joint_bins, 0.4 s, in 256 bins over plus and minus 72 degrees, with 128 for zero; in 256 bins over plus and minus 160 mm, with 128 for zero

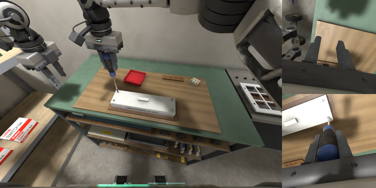R joints 112 -14 -108 55 -59 85 80, 458 119 210, 0 0 -100, 27 96 0, 29. L joints 124 61 -127 99 -75 82 111, 441 338 169, 0 0 -100, 98 -19 0, 33. Torso joints 462. Base. Head 0 50. Camera 117 0 450, 64 0 -77, 0 -100 0

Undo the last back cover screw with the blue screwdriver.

135 126 116 129 142 122 210 0 128 128 128 128 128 128 128 76 127 128 128 128 128 128
